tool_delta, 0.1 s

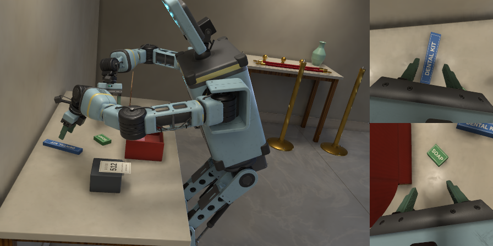R -256 715 1622, 13 90 -41, -96 0 -29, 74. L -391 749 1389, -35 93 10, 24 -1 97, 59. Base. Camera 1627, 6 41 91, 99 -15 0

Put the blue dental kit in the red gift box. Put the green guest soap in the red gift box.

R521513519507500484500 L500500500 B500500500
